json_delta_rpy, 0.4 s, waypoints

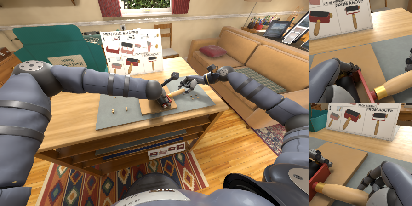R 550 -240 54, -18 62 -77, 96 30 1, 16, tips 15 25 124, 15 69 125, 7 44 66, -9 40 59, -22 39 53. L 525 -122 52, 12 -46 -88, -97 -24 -1, 96, tips 17 23 118, 23 -105 125, 6 -100 127, -11 -110 120, -27 -101 104. Head -8 49. Camera 115 -12 464, 66 -9 -75, -14 -99 0

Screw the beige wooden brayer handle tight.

{"right": {"position": {"x": -1.0, "y": 1.6, "z": 0.3}, "rotation": {"roll": 10.1, "pitch": -31.1, "yaw": -1.6}, "grip": 0.14, "thumb": {"thumb_x": 0.0, "thumb_y": 3.0, "thumb_z": 1.0}, "index": {"index_x": 0.0, "index_y": -4.8, "index_z": 0.0}, "middle": {"middle_x": -1.0, "middle_y": -0.2, "middle_z": 8.7}, "ring": {"ring_x": -1.0, "ring_y": -0.1, "ring_z": 6.5}, "little": {"little_x": 0.9, "little_y": -0.1, "little_z": 6.7}}, "left": {"position": {"x": 0.3, "y": 0.4, "z": -5.6}, "rotation": {"roll": -0.1, "pitch": 0.7, "yaw": 0.1}, "grip": 0.99, "thumb": {"thumb_x": -4.0, "thumb_y": -19.8, "thumb_z": 5.0}, "index": {"index_x": -2.3, "index_y": 25.2, "index_z": 4.7}, "middle": {"middle_x": -1.3, "middle_y": 2.7, "middle_z": 0.2}, "ring": {"ring_x": 0.3, "ring_y": 11.0, "ring_z": 3.0}, "little": {"little_x": 2.7, "little_y": -1.3, "little_z": -1.1}}}
